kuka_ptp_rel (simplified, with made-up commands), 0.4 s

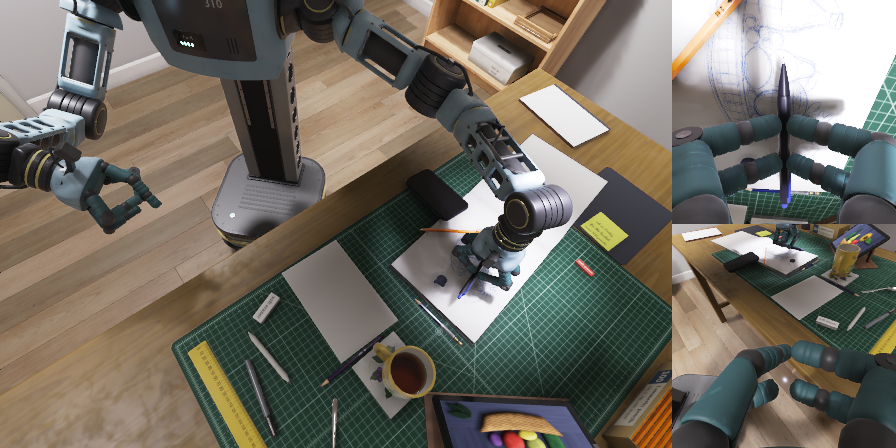R joints 44 11 -21 91 84 -92 42, 500 15 180, -7 88 -47, 100 8 0, 0, tips 1 0 133, 19 13 106, -19 12 106, -19 -12 106. L joints 56 67 -40 49 70 -92 -147, 464 630 38, 4 0 -100, 54 84 2, 3, tips 19 9 108, 19 -10 108, -19 -9 108, -19 10 108. Torso joints 560. Camera 763 363 675, -49 -5 -87, -15 99 3

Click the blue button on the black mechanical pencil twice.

R: PTP_REL {A1 0.00, A2 -0.01, A3 -0.02, A4 0.05, A5 -0.02, A6 0.01, A7 0.04}
L: PTP_REL {A1 -1.26, A2 -1.42, A3 0.12, A4 -2.16, A5 -0.63, A6 1.75, A7 -0.33}
L: GRIP(0.0)
L: SET_thumb({thumb_x 0.0, thumb_y 0.6, thumb_z 1.0})
L: SET_index({index_x 0.0, index_y -1.2, index_z 1.1})
